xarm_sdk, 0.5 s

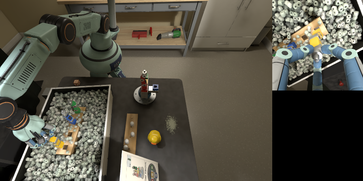R 192 -657 234, 0 -1 -100, -56 -83 0, 18, tips 0 -17 146, 14 8 146, -15 8 146. Base. Camera 640 -603 802, -34 49 -81, 86 51 -5
arm.set_servo_cartesian([192.2, -657.5, 233.6, 179.8, -0.4, -34.4])
arm.set_gripper_position(109)
arm.move_thumb(0.0, -17.1, 145.7)
arm.move_index(14.4, 8.5, 145.5)
arm.move_middle(-15.4, 8.4, 145.7)
base.move(0.0, 0.0, 0.0)

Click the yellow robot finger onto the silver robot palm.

arm.set_servo_cartesian([192.1, -657.4, 234.1, 179.8, -0.4, -34.4])
arm.set_gripper_position(20)
arm.move_thumb(0.0, -8.1, 141.8)
arm.move_index(6.4, 0.5, 140.5)
arm.move_middle(-3.4, 0.4, 138.7)
